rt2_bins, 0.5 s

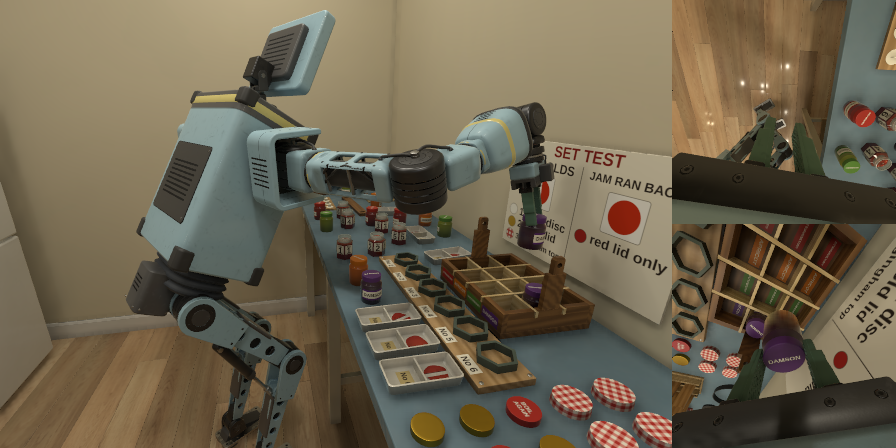R 406 -684 221, 3 -26 -96, 99 16 -1, 46. L 330 312 224, -1 0 -100, 75 -66 -1, 22. Base. Camera -410 -960 460, 62 72 -32, 76 -65 -1

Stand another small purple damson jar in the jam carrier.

0 125 66 92 129 129 97 171 128 128 128 128 128 128 204 128 128 128
